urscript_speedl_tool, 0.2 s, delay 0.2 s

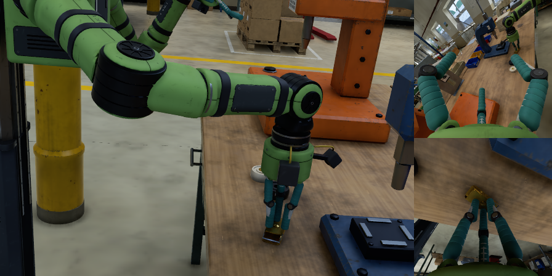R 165 452 774, 0 100 0, 81 0 -59, 18. L 75 133 1261, 50 7 -86, -87 10 -49, 102. Camera 481, 3 37 93, 100 -9 0

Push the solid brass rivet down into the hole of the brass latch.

speedl(in_tool([0.000, 0.000, -0.003, 0.00, 0.00, 0.00]), a=5) # right
rq_move(210) # right
speedl(in_tool([0.000, 0.000, 0.000, 0.00, 0.00, 0.00]), a=5) # left
rq_move(0) # left
